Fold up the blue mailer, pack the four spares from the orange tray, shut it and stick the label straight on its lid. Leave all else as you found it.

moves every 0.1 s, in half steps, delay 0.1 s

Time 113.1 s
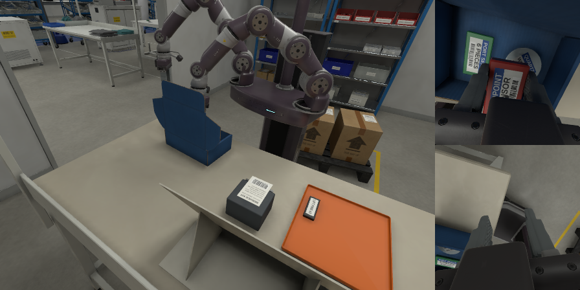C533 R431598546500600500511500599048e485497539 L471618470492599488420501559051e530518472

L465506517
hold
hold
L504498501
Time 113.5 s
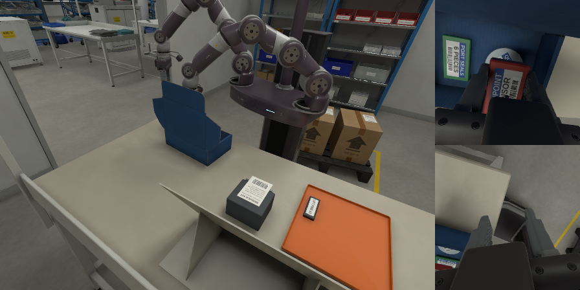C533 R431598546500600500511500599048e485497539 L467619472491599487422501562051e528521473

hold
hold
hold
hold
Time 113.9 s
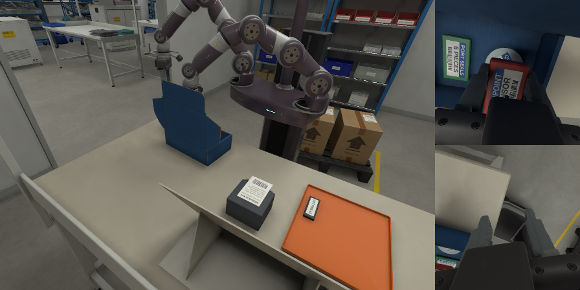C533 R431598546500600500511500599048e485497539 L467619473491599487422501562051e528521473

L504538501
L504576501502500502500
L502590498
L502582498
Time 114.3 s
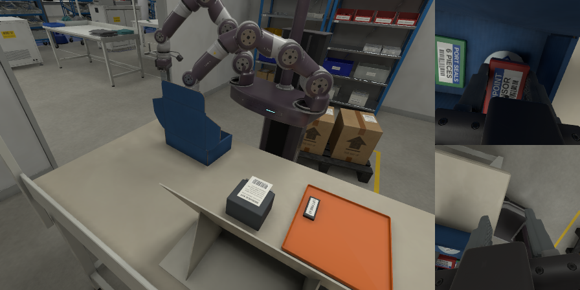C533 R431598546500600500511500599048e485497539 L467630473491599488421500562051e526526473

L504558499
L506536501
L504516501
L502504500
